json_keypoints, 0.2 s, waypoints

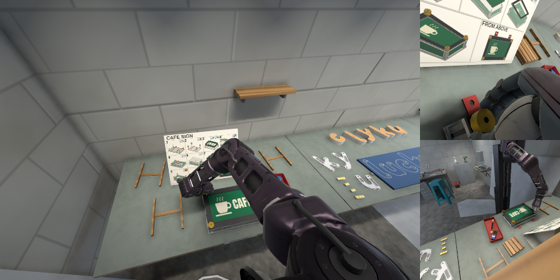R 476 -195 896, -1 0 -100, 28 -96 0, 28, tips 14 19 105, 20 59 106, 5 59 105, -9 35 48, -19 35 43. Base. Head -28 42. Camera 126 -40 1606, 66 -35 -67, -47 -89 0
{"arm": {"points": [477.2, -194.4, 1016.2, 469.3, -171.7, 896.3, 482.6, -217.4, 896.2], "thumb": [13.9, 18.8, 104.5], "index": [20.3, 59.3, 105.6], "middle": [5.2, 58.7, 105.3], "ring": [-8.6, 35.0, 47.8], "little": [-18.6, 34.8, 43.4]}, "base": [0.0, 0.0, 0.000], "head": [-0.484, 0.733]}

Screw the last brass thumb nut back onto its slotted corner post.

{"arm": {"points": [476.5, -194.6, 1016.0, 459.6, -177.0, 896.2, 491.8, -211.3, 895.8], "thumb": [12.9, 19.6, 104.5], "index": [20.3, 59.4, 105.6], "middle": [5.2, 58.9, 105.2], "ring": [-8.6, 33.9, 53.4], "little": [-18.0, 33.3, 46.7]}}
